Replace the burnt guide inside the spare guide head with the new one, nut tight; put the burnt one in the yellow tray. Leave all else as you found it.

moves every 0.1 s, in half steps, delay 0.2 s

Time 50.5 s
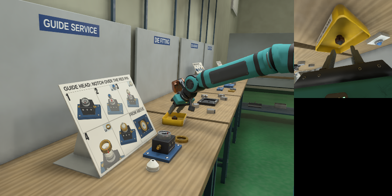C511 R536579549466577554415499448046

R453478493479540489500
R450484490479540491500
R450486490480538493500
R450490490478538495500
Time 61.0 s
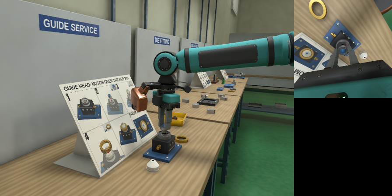C511 R517569451500600500551500414030

R502512500
R502512500
R502512500
R502508500
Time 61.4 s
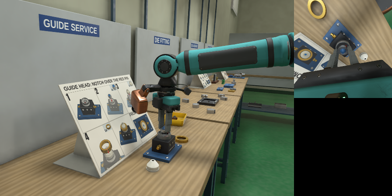C511 R517571451500600500552500414030

R502504500
hold
hold
R502500500500500500514
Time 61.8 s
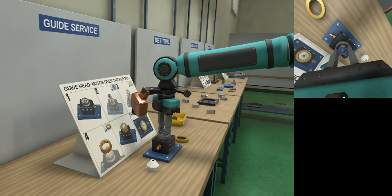C511 R517573451500600500552500414030

hold
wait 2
R502490500
R502472500500502500500
R500458492497506505500
